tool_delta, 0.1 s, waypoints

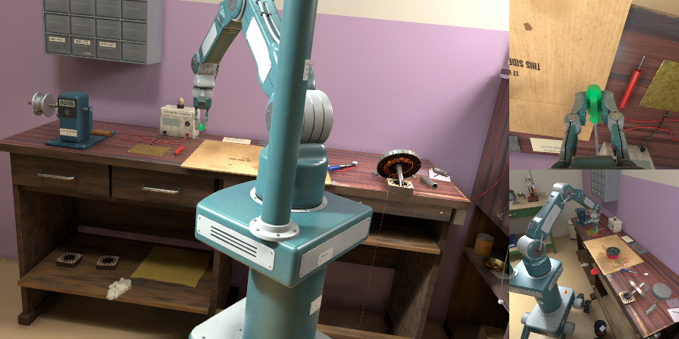R -147 324 1420, 0 100 0, -99 0 -14, 14. Base. Camera 435, 3 31 95, 100 -9 0

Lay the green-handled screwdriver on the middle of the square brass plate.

R488589530500500460486 B500500500
